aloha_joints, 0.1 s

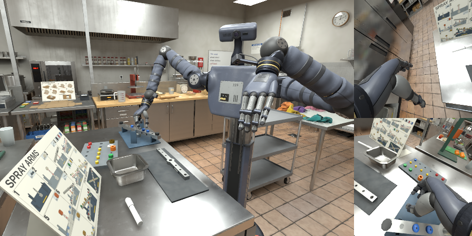R joints 12 125 -71 124 72 14 52, 309 -472 1029, 8 34 -94, 97 -26 -1, 17, tips 15 24 124, 15 69 126, 7 43 74, -10 40 66, -21 40 59. L joints 81 49 -53 107 63 -97 47, 564 238 1245, 0 0 -100, -100 0 0, 96, tips 15 12 123, 21 -106 124, 4 -106 125, -13 -107 122, -28 -104 102. Torso joints 807. Base. Camera 1101 383 1392, -77 -58 -26, -60 80 1
[1.407, 0.860, -0.921, 1.874, 1.093, -1.694, 0.815, 1.00, 0.015, 0.012, 0.123, 0.021, -0.106, 0.124, 0.004, -0.106, 0.125, -0.013, -0.107, 0.122, -0.028, -0.104, 0.102, 0.211, 2.184, -1.238, 2.158, 1.265, 0.253, 0.912, 0.18, 0.015, 0.024, 0.124, 0.015, 0.069, 0.126, 0.007, 0.043, 0.074, -0.010, 0.040, 0.066, -0.021, 0.040, 0.059, 0.807, 0.000, 0.000, 0.000]

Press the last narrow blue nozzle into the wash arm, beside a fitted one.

[1.408, 0.861, -0.920, 1.878, 1.094, -1.697, 0.817, 1.00, 0.015, 0.012, 0.123, 0.021, -0.106, 0.124, 0.004, -0.106, 0.125, -0.013, -0.107, 0.122, -0.028, -0.104, 0.102, 0.468, 2.065, -1.234, 2.125, 1.360, -0.053, 0.800, 0.18, 0.015, 0.024, 0.125, 0.015, 0.069, 0.126, 0.007, 0.043, 0.074, -0.010, 0.040, 0.066, -0.021, 0.040, 0.060, 0.807, 0.000, 0.000, 0.000]
